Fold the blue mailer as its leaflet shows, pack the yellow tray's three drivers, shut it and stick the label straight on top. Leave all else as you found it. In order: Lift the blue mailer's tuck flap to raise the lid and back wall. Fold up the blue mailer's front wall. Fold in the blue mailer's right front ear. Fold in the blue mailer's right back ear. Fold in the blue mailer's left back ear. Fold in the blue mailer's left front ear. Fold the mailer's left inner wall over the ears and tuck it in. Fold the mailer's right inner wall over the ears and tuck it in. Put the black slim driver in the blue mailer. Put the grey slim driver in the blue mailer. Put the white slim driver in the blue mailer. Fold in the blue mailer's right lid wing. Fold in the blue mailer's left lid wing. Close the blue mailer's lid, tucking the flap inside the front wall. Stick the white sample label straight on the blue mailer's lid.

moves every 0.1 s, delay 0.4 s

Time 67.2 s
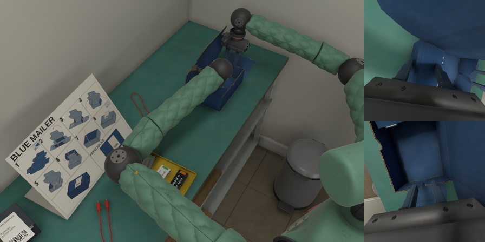C551 R559767553488598485415498553034e677736506 L530768513479589541552475581056e462732394

L496513496499500506494
L495511495500500505482
L496505495501500503500
L495500494501500501482
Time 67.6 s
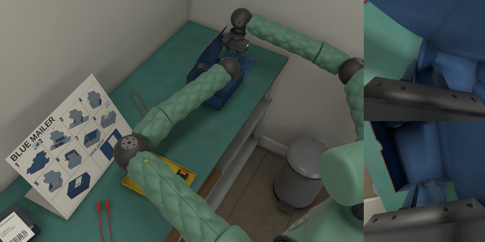C551 R560767553488598485415498553034e677736506 L529773512462588528554496584038e468727400

L495498492
L496499493499500501491
L497499495499499501492
L499500498499499500495
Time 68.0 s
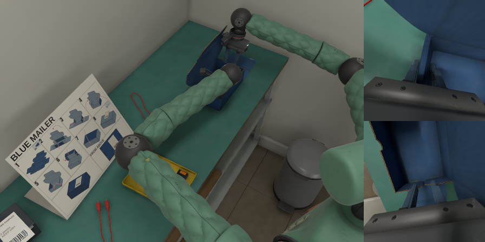C551 R560766553488598484415498553033e677736506 L527778511457586528554500584026e468728401

L499500499499500500495
hold
L499500499
hold
